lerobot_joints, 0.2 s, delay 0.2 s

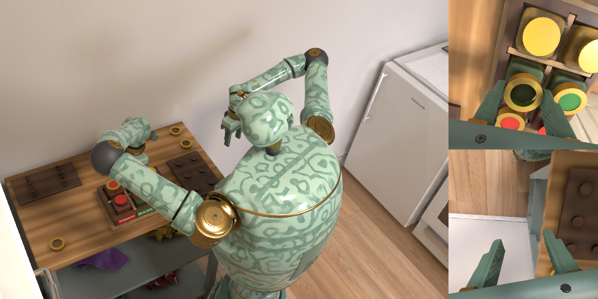R joints 122 56 -125 131 -112 83 -134, 363 -238 992, 1 1 -100, 0 100 1, 53. L joints 115 19 -126 92 126 -77 163, 502 129 962, 3 10 -99, -97 22 0, 46. Torso joints 346. Base. Camera -378 824 2238, 41 -57 -71, -74 -66 10
{"right_j1.pos": 121.9, "right_j2.pos": 56.1, "right_j3.pos": -124.7, "right_j4.pos": 131.2, "right_j5.pos": -112.1, "right_j6.pos": 83.4, "right_j7.pos": -133.5, "right_grip.pos": 48, "left_j1.pos": 114.5, "left_j2.pos": 19.2, "left_j3.pos": -126.3, "left_j4.pos": 92.0, "left_j5.pos": 125.5, "left_j6.pos": -76.6, "left_j7.pos": 163.1, "left_grip.pos": 42, "t1.pos": 345.8, "forward.pos": 0.0, "left.pos": 0.0, "turn_left.pos": 0.0}

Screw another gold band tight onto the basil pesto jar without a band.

{"right_j1.pos": 121.8, "right_j2.pos": 56.1, "right_j3.pos": -124.7, "right_j4.pos": 131.2, "right_j5.pos": -112.1, "right_j6.pos": 83.3, "right_j7.pos": -133.5, "right_grip.pos": 48, "left_j1.pos": 113.7, "left_j2.pos": 20.3, "left_j3.pos": -126.1, "left_j4.pos": 91.9, "left_j5.pos": 124.9, "left_j6.pos": -75.9, "left_j7.pos": 162.0, "left_grip.pos": 33, "t1.pos": 345.8, "forward.pos": 0.0, "left.pos": 0.0, "turn_left.pos": 0.0}
